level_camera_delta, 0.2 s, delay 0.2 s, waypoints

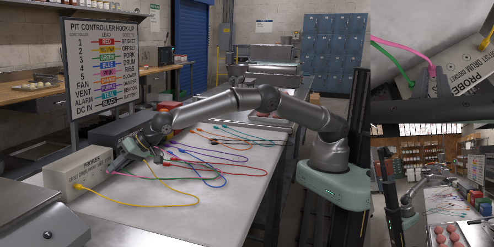R -230 423 994, -74 67 -7, -35 -46 -82, 12. Camera 478, 0 26 97, 100 -1 0

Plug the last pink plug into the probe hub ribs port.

R497500500500500500488
